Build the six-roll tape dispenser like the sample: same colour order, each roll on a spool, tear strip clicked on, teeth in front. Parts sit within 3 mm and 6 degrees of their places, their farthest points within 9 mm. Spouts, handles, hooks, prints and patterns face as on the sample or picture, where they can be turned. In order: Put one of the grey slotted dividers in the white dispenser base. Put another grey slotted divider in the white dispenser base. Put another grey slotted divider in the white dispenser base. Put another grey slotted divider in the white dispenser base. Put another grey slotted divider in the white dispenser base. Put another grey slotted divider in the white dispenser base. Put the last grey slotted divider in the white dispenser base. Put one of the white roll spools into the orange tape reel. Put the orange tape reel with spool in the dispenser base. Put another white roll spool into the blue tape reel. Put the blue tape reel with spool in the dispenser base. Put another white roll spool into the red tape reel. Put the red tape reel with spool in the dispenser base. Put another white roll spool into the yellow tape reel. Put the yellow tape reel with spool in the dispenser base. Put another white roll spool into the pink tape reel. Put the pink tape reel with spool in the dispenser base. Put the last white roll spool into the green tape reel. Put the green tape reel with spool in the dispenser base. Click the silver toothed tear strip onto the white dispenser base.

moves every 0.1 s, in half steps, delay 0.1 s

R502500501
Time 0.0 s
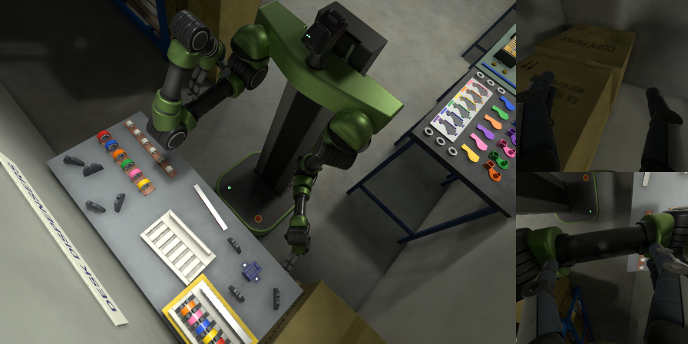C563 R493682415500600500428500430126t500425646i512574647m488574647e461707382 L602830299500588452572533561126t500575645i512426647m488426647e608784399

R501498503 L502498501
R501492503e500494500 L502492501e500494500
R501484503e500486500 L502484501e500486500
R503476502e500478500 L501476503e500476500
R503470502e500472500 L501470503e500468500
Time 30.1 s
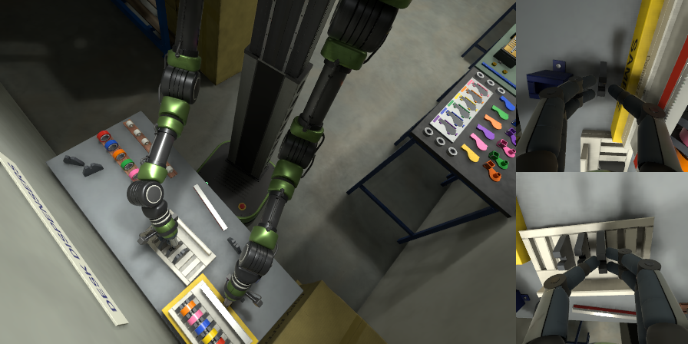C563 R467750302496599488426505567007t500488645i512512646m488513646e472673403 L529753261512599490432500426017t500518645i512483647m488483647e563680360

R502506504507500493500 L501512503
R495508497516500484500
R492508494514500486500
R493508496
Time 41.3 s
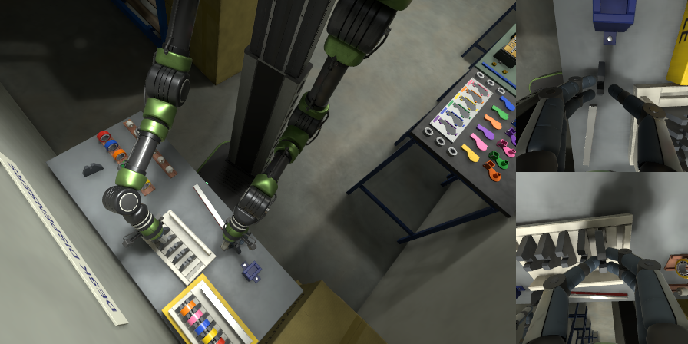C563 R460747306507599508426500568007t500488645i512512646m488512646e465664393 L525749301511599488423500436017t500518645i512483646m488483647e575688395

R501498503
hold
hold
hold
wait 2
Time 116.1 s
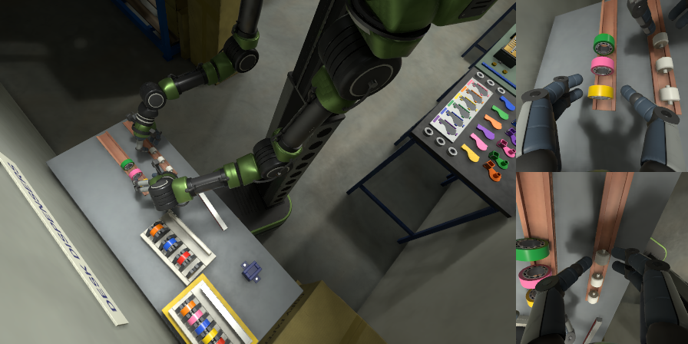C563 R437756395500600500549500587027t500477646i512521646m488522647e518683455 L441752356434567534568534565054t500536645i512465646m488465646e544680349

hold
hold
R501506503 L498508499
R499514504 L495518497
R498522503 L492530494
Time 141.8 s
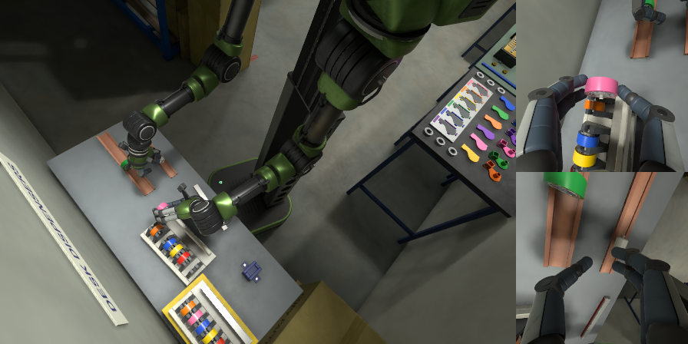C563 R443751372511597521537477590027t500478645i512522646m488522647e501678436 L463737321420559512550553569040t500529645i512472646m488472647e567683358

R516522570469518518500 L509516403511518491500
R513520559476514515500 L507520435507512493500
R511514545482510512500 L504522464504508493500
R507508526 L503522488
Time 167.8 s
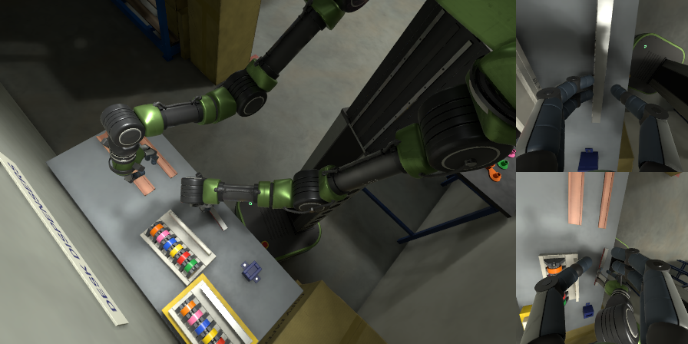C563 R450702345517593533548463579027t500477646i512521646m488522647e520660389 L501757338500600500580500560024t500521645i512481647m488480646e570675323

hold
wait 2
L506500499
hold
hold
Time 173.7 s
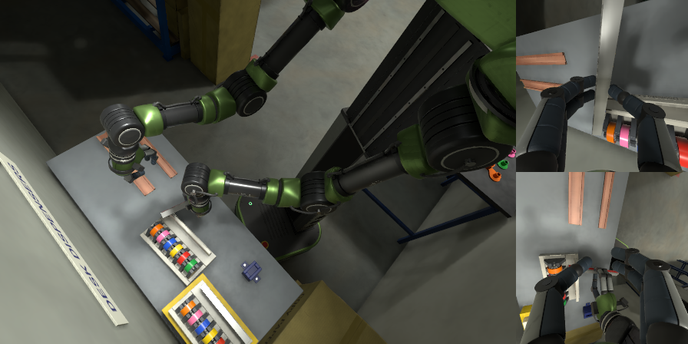C563 R450702345517593533548463579027t500477646i512521646m488522647e520660389 L484743333476591533545541420014t500517644i512485646m488485646e576677323

L501498469491546499500
L501496469491546499500m500510496
L499496468488546499500
L501496469487546498500
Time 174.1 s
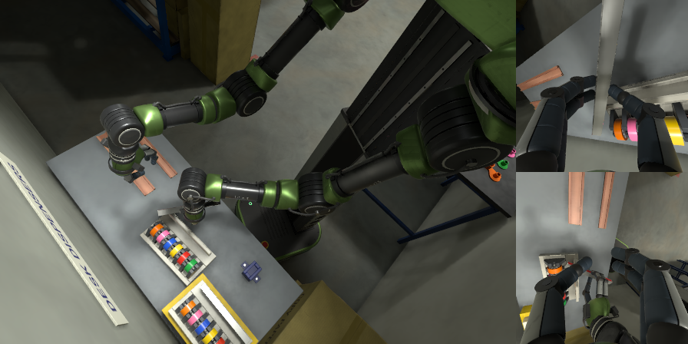C563 R450702345517593533548463579027t500477646i512521646m488522647e520660389 L484743328487593534521536409014t500517644i512485646m488485646e574677322

L501496469486546500500
L503496471484544502500
L503496471484544502500
L504496472483544503500
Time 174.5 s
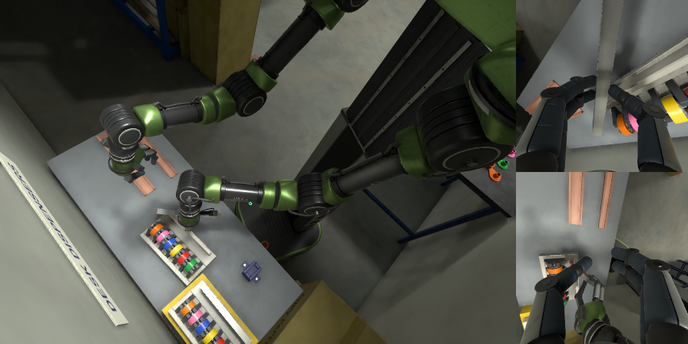C563 R450702345517593533548463579027t500477646i512521646m488522647e520660389 L484743322496596529495528404014t500517644i512485646m488485646e573676321

L503496473482544505500
L504498472482544505500
L506498473481544507500
L506498473483544508500
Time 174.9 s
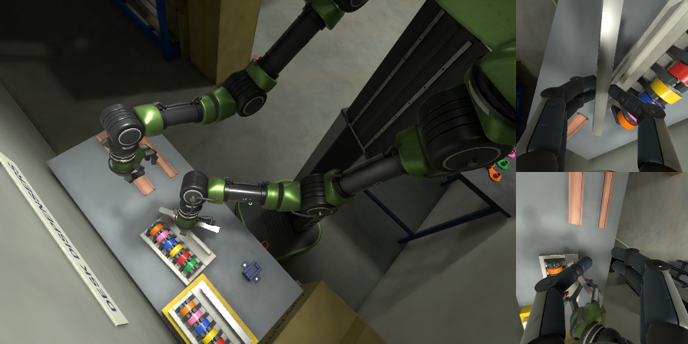C563 R450702345517593533548463579027t500477646i512521646m488522647e520660389 L484743317501598519468518407014t500517644i512485646m488485646e576677321

L506498473483542511500
L506498473483542511500
L506498473483540511500
L507502476485536512500
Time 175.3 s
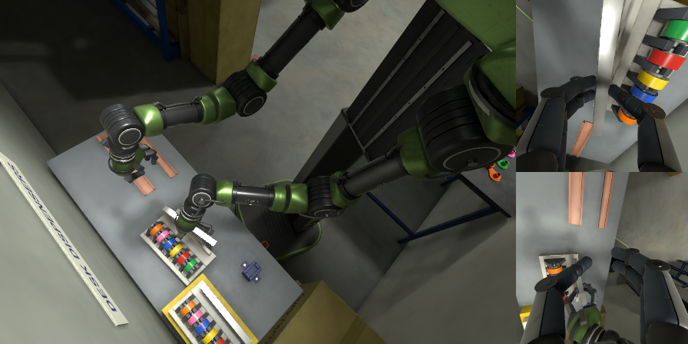C563 R450702345517593533548463579027t500477646i512521646m488522647e520660389 L485742312499600509444507417014t500517644i512485646m488485646e581679321

L506512484490524508500
L504520493
L503518499499504502500
hold
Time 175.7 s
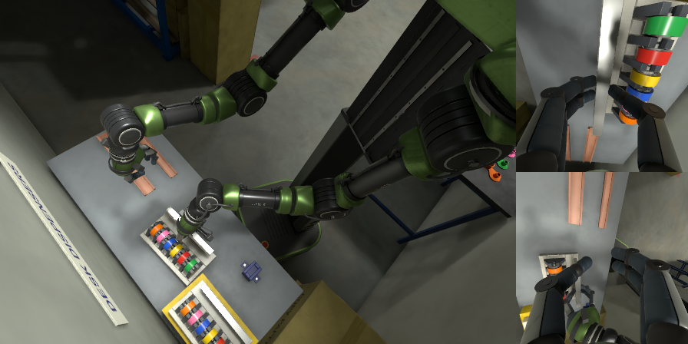C563 R450702345517593533548463579027t500477646i512521646m488522647e520660389 L486745309496600504434500425014t500517644i512485646m488485646e586680320

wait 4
L502498501
hold
hold
hold
L502502501
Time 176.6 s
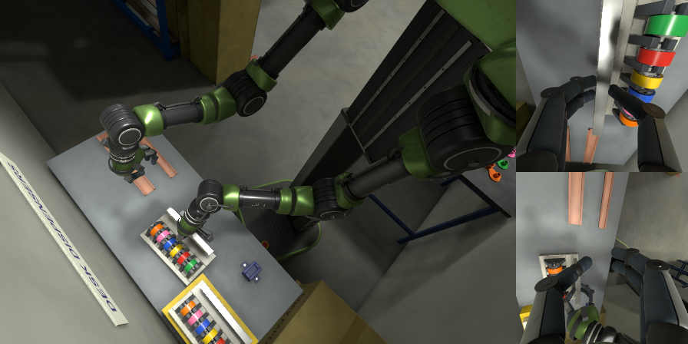C563 R450702345517593533548463579027t500477646i512521646m488522647e520660389 L486746309495600504433500425014t500517644i512485646m488485646e586680320

L501506498501500498500
L501512498
L500516500
L497512505498500499500
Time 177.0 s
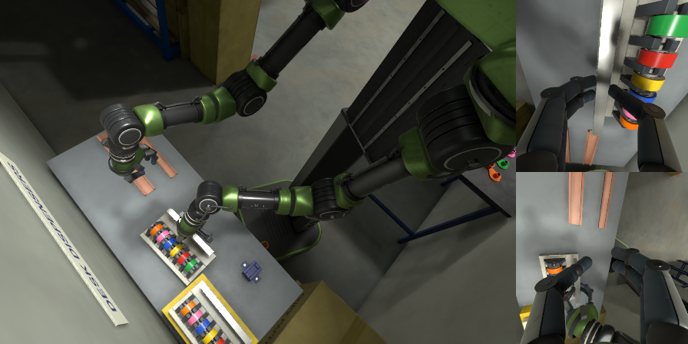C563 R450702345517593533548463579027t500477646i512521646m488522647e520660389 L486747309496600504433501425014t500517644i512485646m488485646e586680320

L494506508497500498500
L494504508495500497500
L496506507494500494500
L498508503494500494500
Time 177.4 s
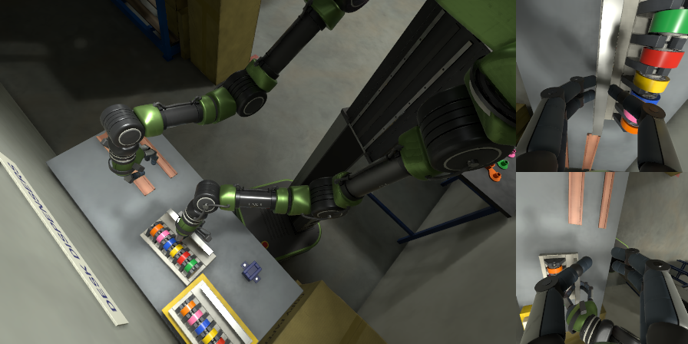C563 R450702345517593533548463579027t500477646i512521646m488522647e520660389 L485749309498600502433500425014t500517644i512485646m488485646e584680320

L499506502
hold
L501500503
hold
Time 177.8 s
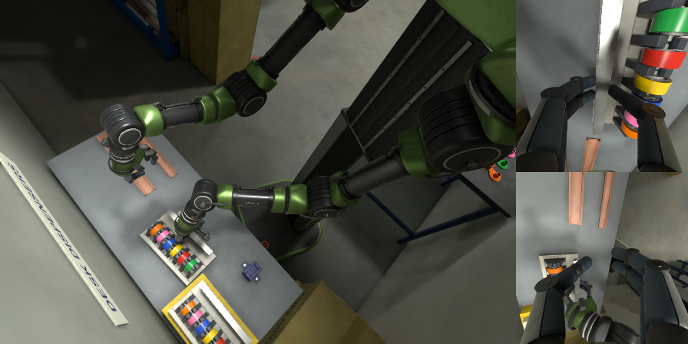C563 R450702345517593533548463579027t500477646i512521646m488522647e520660389 L485751309501600500433501425014t500517644i512485646m488485646e582679321

hold
L501494503
L501488503
L501480503
L502476501501500503500
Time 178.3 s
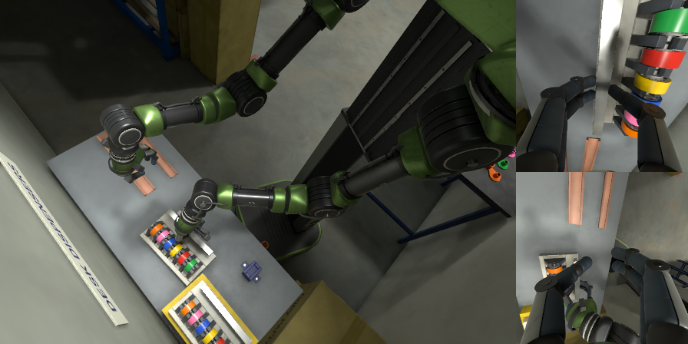C563 R450702345517593533548463579027t500477646i512521646m488522647e520660389 L485750309501600500433501425014t500517644i512485646m488485646e582679321

L503478499504498505500
L505482496506498509500
L504486498
hold
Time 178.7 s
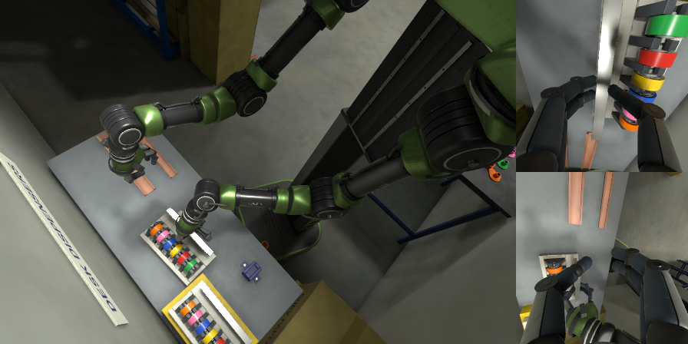C563 R450702345517593533548463579027t500477646i512521646m488522647e520660389 L485747309497600503434500425014t500517644i512485646m488485646e584680320

L503496499
hold
hold
hold
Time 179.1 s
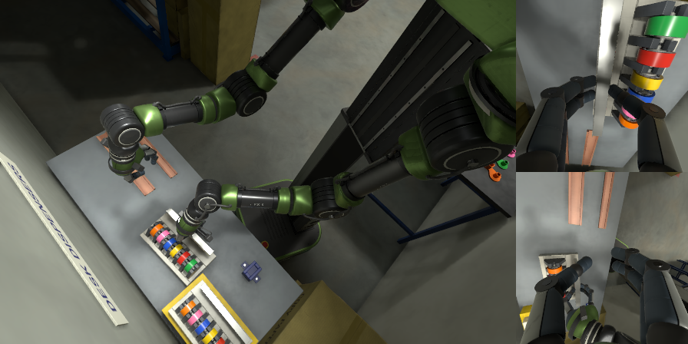C563 R450702345517593533548463579027t500477646i512521646m488522647e520660389 L485746309497600503434500425014t500517644i512485646m488485646e585680320

L502502501502500501500
L502506501
L503512499502500501500
L502514501
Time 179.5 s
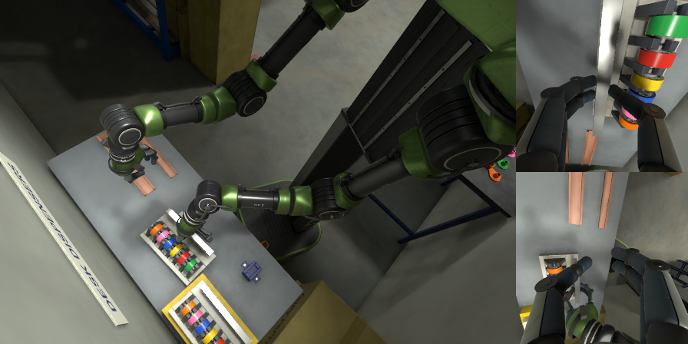C563 R450702345517593533548463579027t500477646i512521646m488522647e520660389 L485747308496600504434500425014t500517644i512485646m488485646e585680320

L499512504
L494506508498500499500
L494504508496500495500
L496506507494500494500
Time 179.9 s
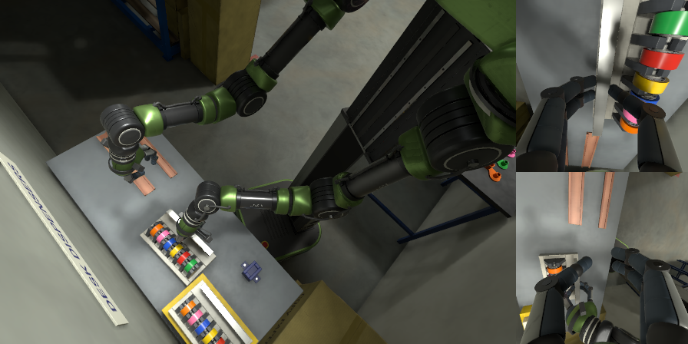C563 R450702345517593533548463579027t500477646i512521646m488522647e520660389 L485749309497600504434501425014t500517644i512485646m488485646e584680320

L498508503496500495500
L501508503
hold
L502502501
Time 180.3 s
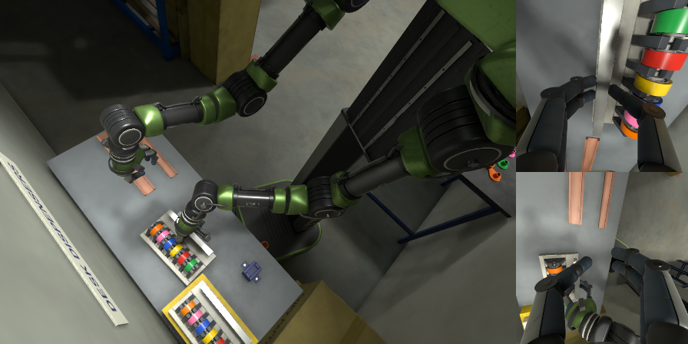C563 R450702345517593533548463579027t500477646i512521646m488522647e520660389 L485751309500600501434501425014t500517644i512485646m488485646e582679321

hold
hold
L501492503
L501486503
L501480503
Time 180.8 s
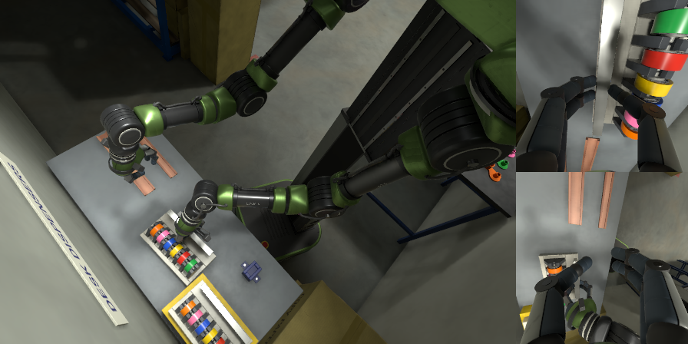C563 R450702345517593533548463579027t500477646i512521646m488522647e520660389 L485751309500600501434501425014t500517644i512485646m488485646e582679321

L502476501
L503478499505500503500
L504482498507500507500
L504488498
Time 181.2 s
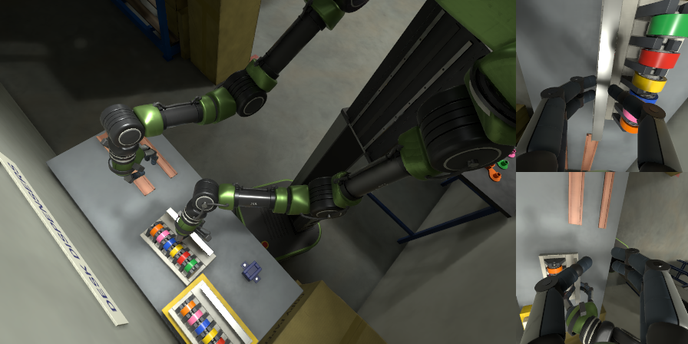C563 R450702345517593533548463579027t500477646i512521646m488522647e520660389 L485748309499600503434501425014t500517644i512485646m488485646e583679320

hold
hold
hold
hold
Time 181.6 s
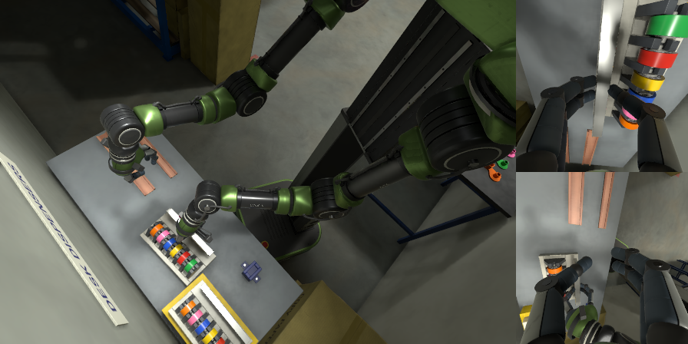C563 R450702345517593533548463579027t500477646i512521646m488522647e520660389 L485747309497600505434501425014t500517644i512485646m488485646e585680320

L503502499502500501500
L501506498503500502500
L501512498
L500516500
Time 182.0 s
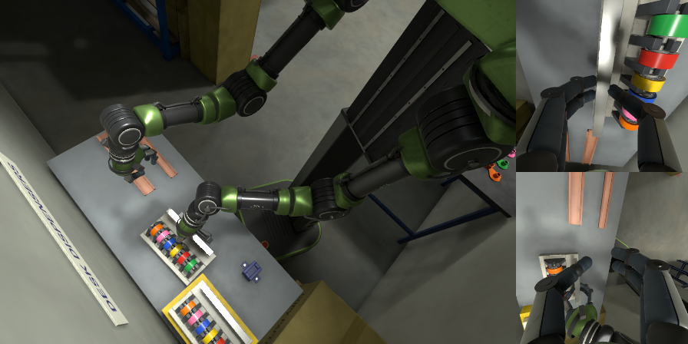C563 R450702345517593533548463579027t500477646i512521646m488522647e520660389 L485748308496600506434502425014t500517644i512485646m488485646e585680320

L497512505
L493506507498500499500
L494504508496500495500
L496506507494500494500
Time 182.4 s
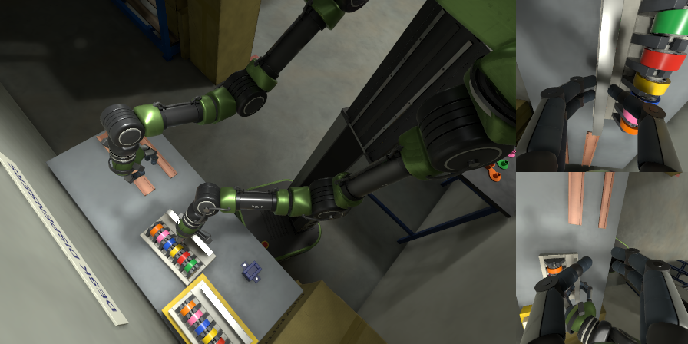C563 R450702345517593533548463579027t500477646i512521646m488522647e520660389 L485750309497600506434502425014t500517644i512485646m488485646e584680320

L497508505
L499508502497500498500
hold
L501502503t500491497
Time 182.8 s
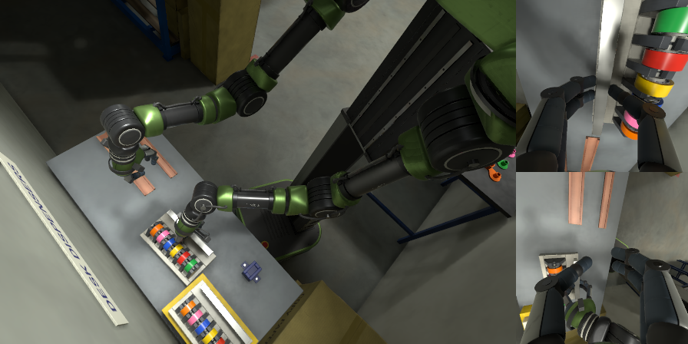C563 R450702345517593533548463579027t500477646i512521646m488522647e520659389 L485751309500600503434502425014t500516644i512485646m488485646e582679320

hold
hold
L499496502
L501490503
L501482503502500501500
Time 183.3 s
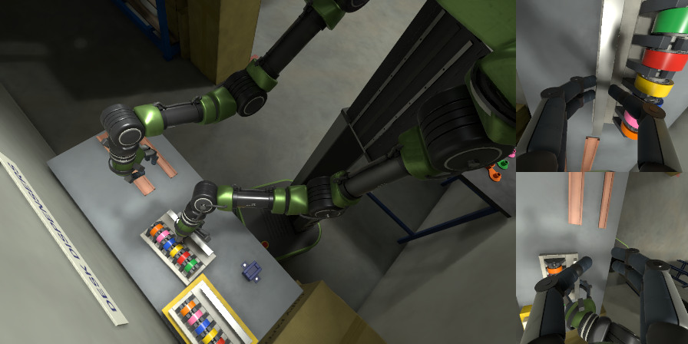C563 R450702345517593533548463579027t500477646i512521646m488522647e520659389 L485751309500600503434502425014t500517644i512486646m488485646e582679320

L502476501
L504478498506500506500
L505482496508500510500
L504488498
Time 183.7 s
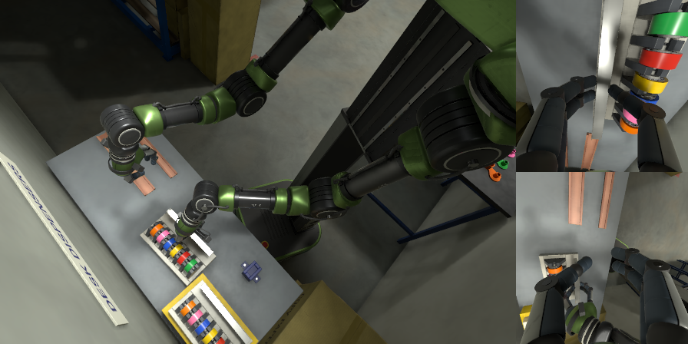C563 R450702345517593533548463579027t500477646i512521646m488522647e520660389 L485748309498600505434502425014t500517645i512485646m488485646e583679320

L503492499504500505500
L502496501
hold
hold
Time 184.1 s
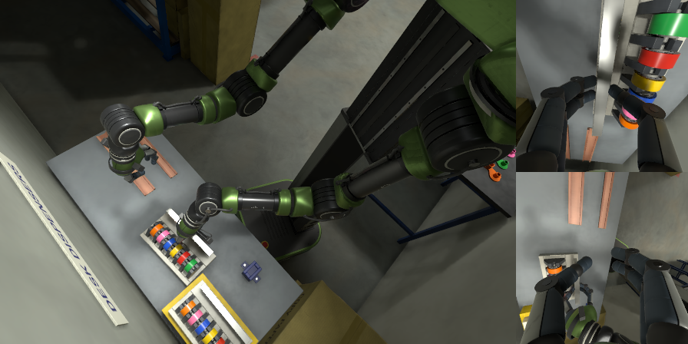C563 R450702345517593533548463579027t500477646i512521646m488522647e520660389 L485747308495600507434502425014t500517645i512486646m488485646e586680320

L503502502
L503506502
L503512502
L502514504
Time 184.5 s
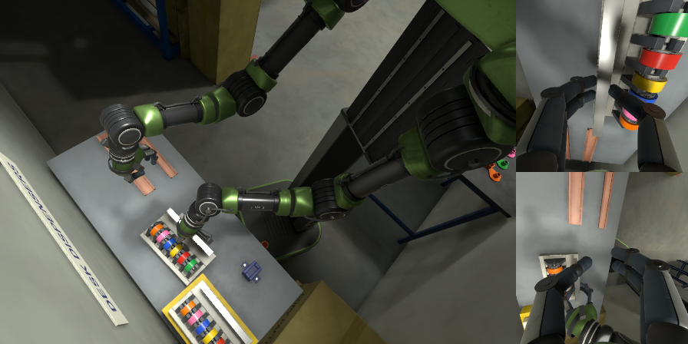C563 R450702345517593533548463579027t500477646i512521646m488522647e520660389 L485748309495600507434502425014t500517645i512486646m488485646e586680320

L498512506498498499500
L494506508497498498500
L493504507494500494500
L494506506494500494500
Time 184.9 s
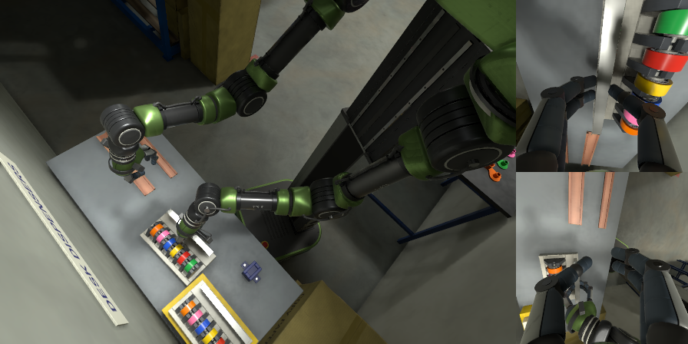C563 R450702345517593533548463579027t500477646i512521646m488522647e520660389 L485750309496600506435502424014t500517645i512486646m488485646e584680320

L496508502496500495500
L499508502
hold
hold
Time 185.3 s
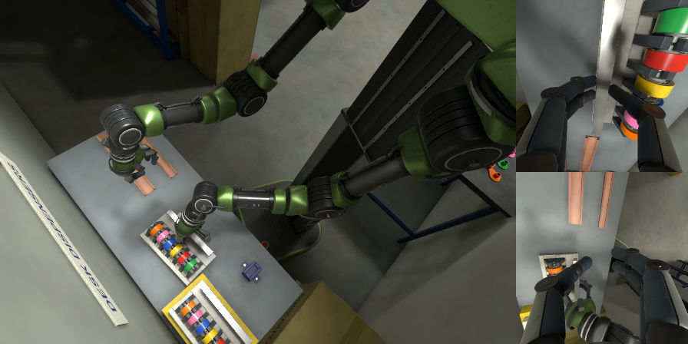C563 R450702345517593533548463579027t500477646i512521646m488522647e520659389 L485751309499600504435502424014t500517645i512486646m488485646e582679320

hold
L499498502
L499490502
L500484500
L502478501501500503500
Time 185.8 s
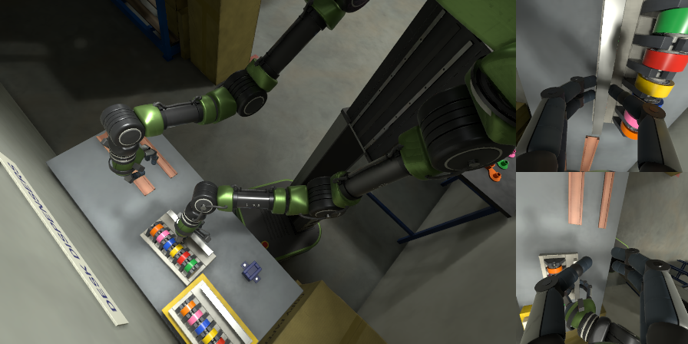C563 R450702345517593533548463579027t500477646i512521646m488522647e520659389 L485751309500600504435503424014t500517645i512486646m488485646e582679320

L504476498504500508500
L507478497506498509500
L506484499506498509500
hold
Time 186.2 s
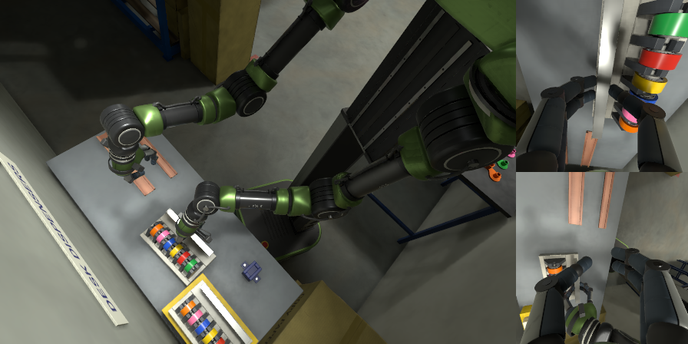C563 R450702345517593533548463579027t500477646i512521646m488522647e520660389 L485748309497600506435502424014t500517645i512486646m488485646e585680320

hold
hold
hold
L503502499498502499500
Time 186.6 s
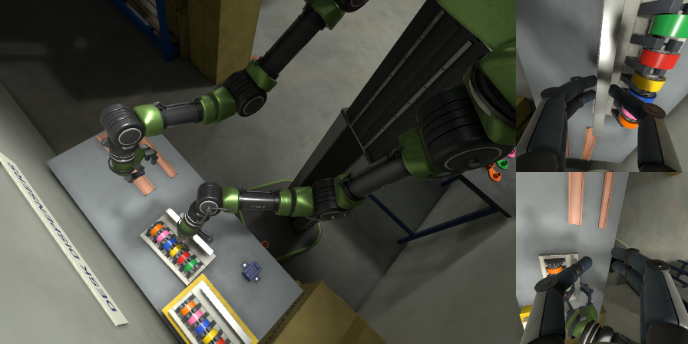C563 R450702345517593533548463579027t500477646i512521646m488522647e520660389 L485747309494600507435502424014t500517645i512486646m488485646e586680320

L504504501497502498500
L503508502495502497500
L502508501494502498500
L497506505495502497500
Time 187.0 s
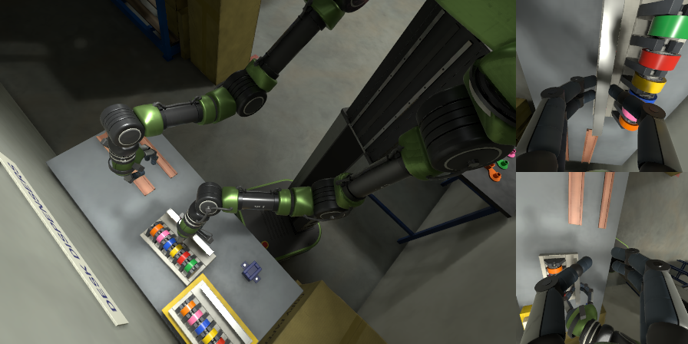C563 R450702345517593533548463579027t500477646i512521646m488522647e520660389 L486748308496600506435501424014t500517645i512486646m488485646e586680320

L494502508
L494502508496500495500
L497506505494500494500
L498508503
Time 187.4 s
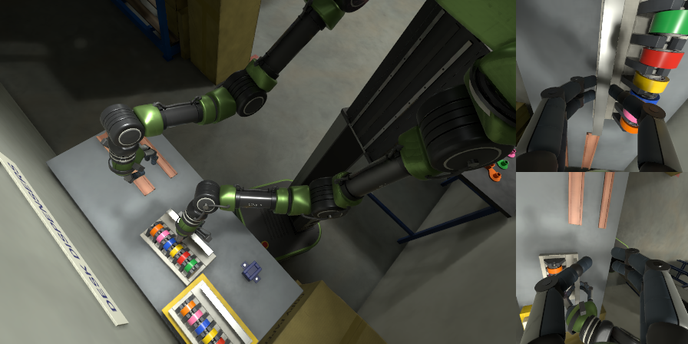C563 R450702345517593533548463579027t500477646i512521646m488522647e520660389 L485749309498600503434501425014t500517645i512486646m488485646e584680320

L501508503497500498500
L502506501
hold
hold
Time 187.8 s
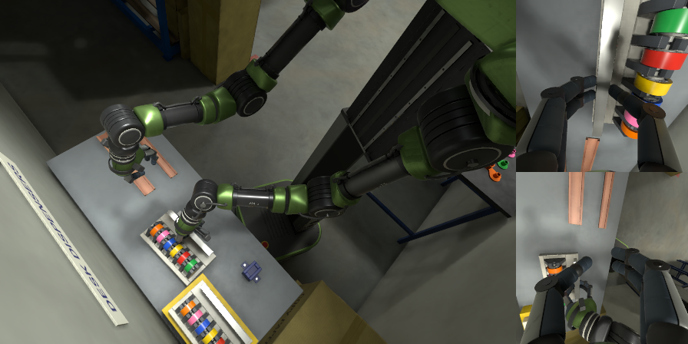C563 R450702345517593533548463579027t500477646i512521646m488522647e520660389 L485751309500600501434501425014t500517645i512486646m488485646e582679321

hold
Lt500479490i500518492m500517493
L501500503t500466479i500529485m500528486
L501504503t500461472i500534480m500533481
L501508503t500461473m500533481
L502510501t500462474
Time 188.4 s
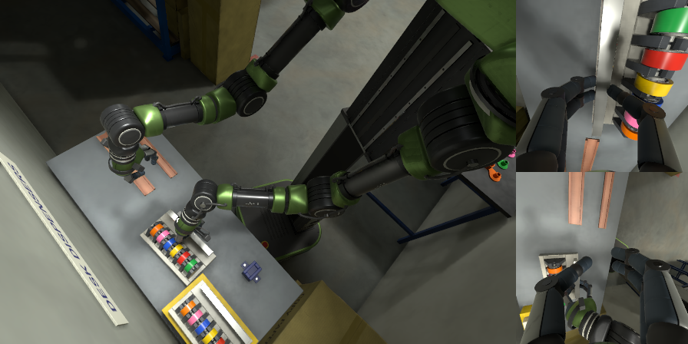C563 R450702345517593533548463579027t500477646i512521646m488522647e520660389 L485751309500600501434501425012t500515643i512486646m488486645e582679321

L502514501
L502518501
L502522501
L502526501
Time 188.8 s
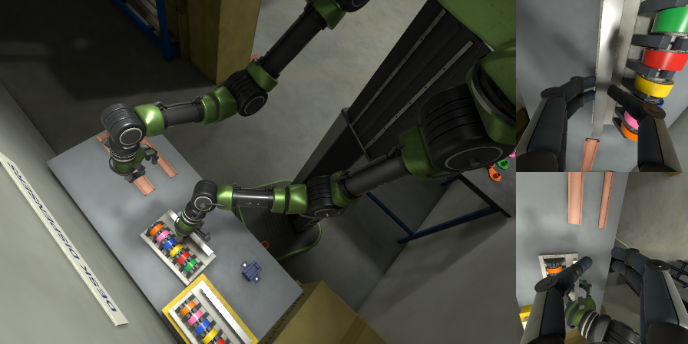C563 R451702345517593533548463579027t500477646i512521646m488522647e520659389 L485752309500600501434500425012t500515643i512486645m488486645e581679321

L502530501
L503532502
L502534504
hold
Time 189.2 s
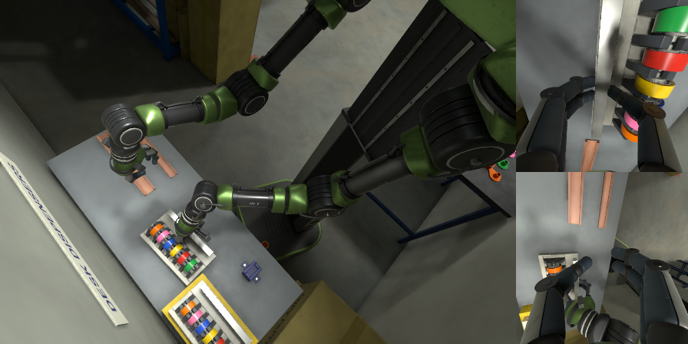C563 R451702345517593533548463579027t500477646i512521646m488522647e519659389 L485752309499600501434500425012t500514643i512486645m488485645e580679321

hold
L503526502
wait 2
L503520502
L503516502
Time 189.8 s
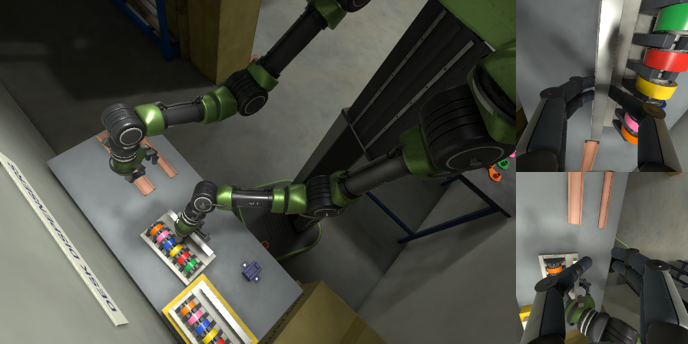C563 R451702345517593533548463579027t500477646i512521646m488522647e519659389 L484753309500600501434500425012t500514642i512485645m488485645e580679321

L503510502
L503504502
L503498502
L503494502
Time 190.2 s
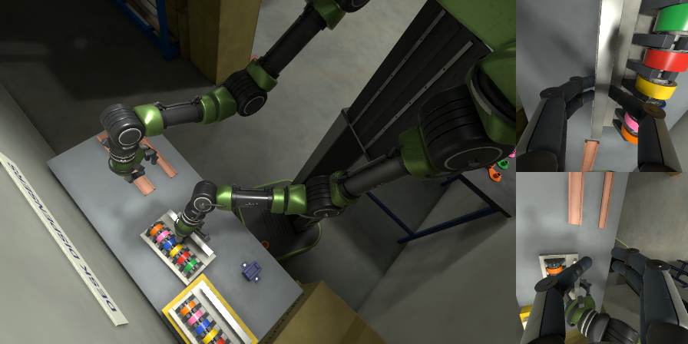C563 R450702345517593533548463579027t500477646i512521646m488522647e519659389 L484753309500600501434501425012t500514643i512485645m488485645e580679321

hold
hold
hold
L503494502t500470482i500527487m500526487
L503492502t500489496i500510497m500509497
